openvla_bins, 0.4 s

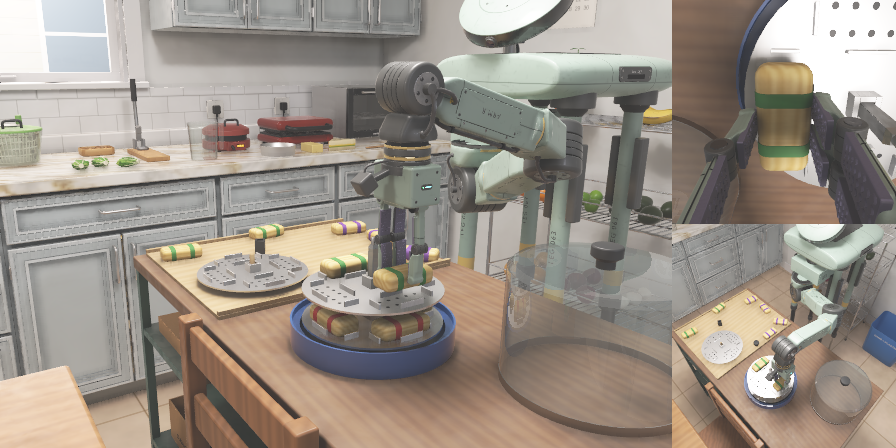R 96 59 849, 0 97 26, -54 -22 81, 39. Base. Camera 417, 0 -97 -26

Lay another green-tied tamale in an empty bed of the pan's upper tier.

127 144 132 128 129 128 73 128 128 128
